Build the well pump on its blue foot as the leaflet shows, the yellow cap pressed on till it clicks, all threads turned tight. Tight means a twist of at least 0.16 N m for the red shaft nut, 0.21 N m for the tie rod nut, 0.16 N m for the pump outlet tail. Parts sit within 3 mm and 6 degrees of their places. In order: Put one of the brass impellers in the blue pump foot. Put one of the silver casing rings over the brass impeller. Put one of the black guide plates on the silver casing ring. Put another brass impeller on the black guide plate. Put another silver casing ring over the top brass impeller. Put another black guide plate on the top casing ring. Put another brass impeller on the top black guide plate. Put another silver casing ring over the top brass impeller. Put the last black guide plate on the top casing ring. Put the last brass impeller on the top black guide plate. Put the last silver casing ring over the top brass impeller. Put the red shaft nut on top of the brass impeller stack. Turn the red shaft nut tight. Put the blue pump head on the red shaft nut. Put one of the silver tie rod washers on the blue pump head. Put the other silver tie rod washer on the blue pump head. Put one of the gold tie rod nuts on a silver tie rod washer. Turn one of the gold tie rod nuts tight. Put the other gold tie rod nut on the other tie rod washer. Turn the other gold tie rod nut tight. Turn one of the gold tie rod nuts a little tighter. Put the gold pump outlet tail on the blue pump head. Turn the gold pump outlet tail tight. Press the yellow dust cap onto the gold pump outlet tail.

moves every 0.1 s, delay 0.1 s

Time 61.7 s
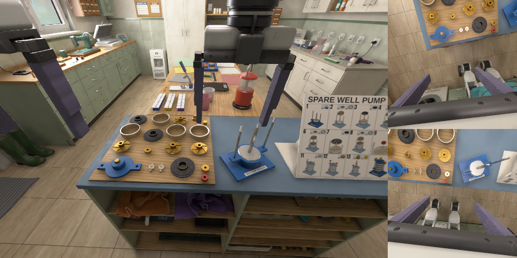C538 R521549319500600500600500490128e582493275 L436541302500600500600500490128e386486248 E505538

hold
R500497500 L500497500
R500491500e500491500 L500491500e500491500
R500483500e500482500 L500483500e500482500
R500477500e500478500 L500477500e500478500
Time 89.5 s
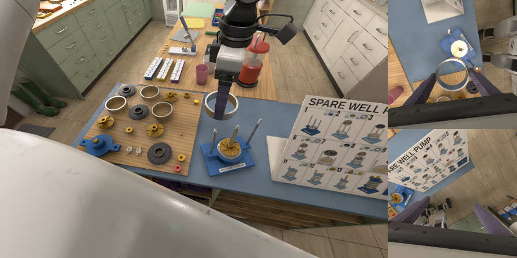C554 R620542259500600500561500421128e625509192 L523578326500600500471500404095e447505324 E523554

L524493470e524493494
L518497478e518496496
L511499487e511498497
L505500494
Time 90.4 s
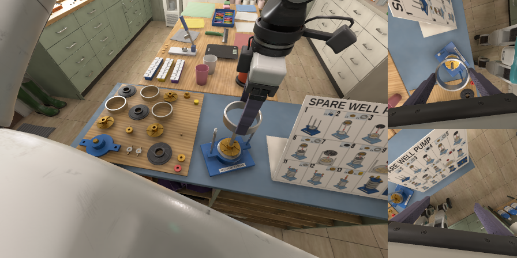C554 R620543259500600500561500421128e625509192 L533576313500600500471500404095e458501321 E523554

L500527500
L500538500e504516506
L500546500e505518506
L500549500e507521506
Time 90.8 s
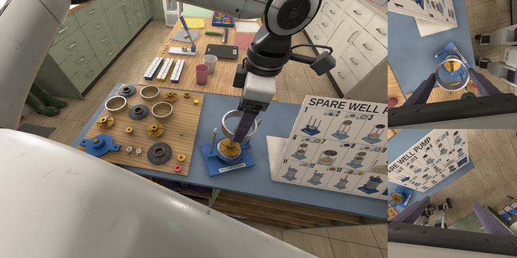C554 R620543259500600500561500421128e625509192 L533587314500600500471500404095e459506322 E523554

L500549500e508522505
L500544500
L500532500
L500521500
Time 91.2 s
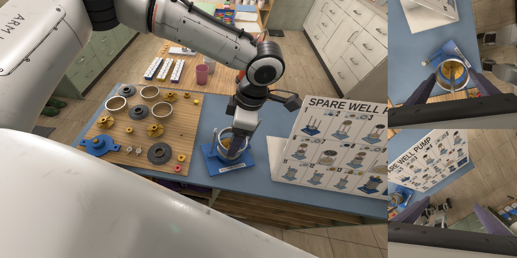C554 R620543259500600500561500421128e625509192 L533609314500600500471500404095e463516325 E523554

L500514500
L500510499
L500504500
hold
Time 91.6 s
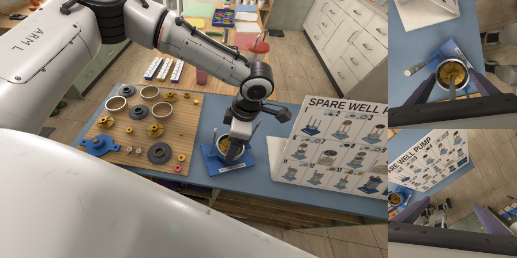C554 R620543259500600500561500421128e625509192 L533616313500600500471500404095e464521325 E523554

hold
L500501500500500500515
hold
hold
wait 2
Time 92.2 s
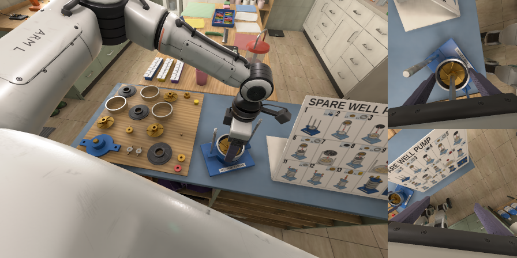C554 R620543259500600500561500421128e626509192 L533617314500600500471500404105e464521325 E523554

hold
L500496500
L500490500
L500479500
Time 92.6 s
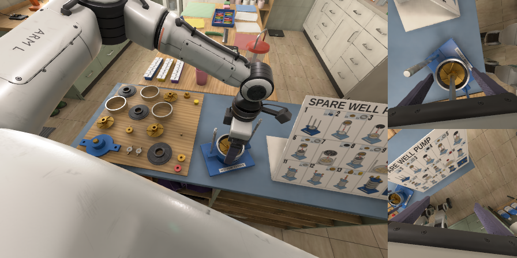C554 R620543259500600500561500421128e625509192 L533616314500600500471500404110e464521325 E523554

L499465500e494479497
L499454500e493474495
L500449499e492474494
L500449499e492477494
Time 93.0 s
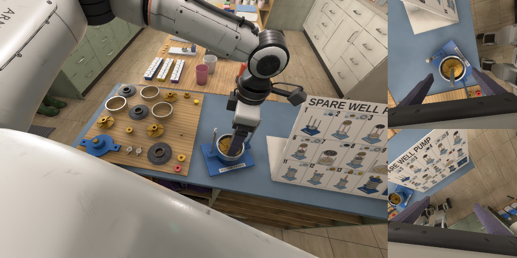C554 R620543259500600500561500421128e626509192 L533599314500600500471500404110e461513324 E523554

L500451500e494478493
L495461500
L486475500
L472489501500500500460
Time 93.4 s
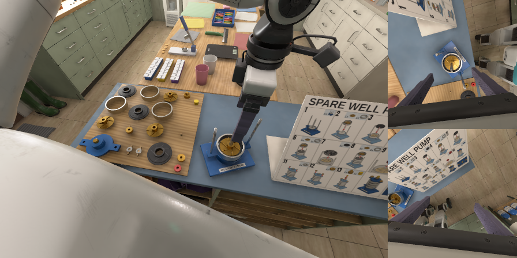C554 R620543259500600500561500421128e625509192 L531580314500600500471500404110e457503322 E523554

L459500501500500500460
L451508501500500500460e453501502
L449515501e452504500
L451522500500500501460
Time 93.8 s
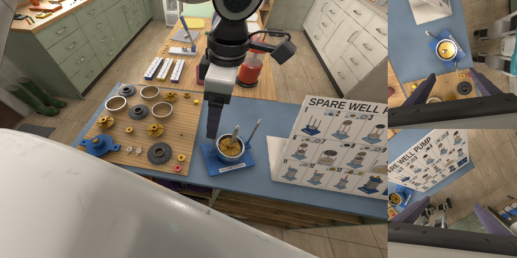C554 R620543259500600500561500421128e626509192 L513581314501600501471501404087e441503323 E523554

L453528500
L456532501
L458535501
L460537500e465518492
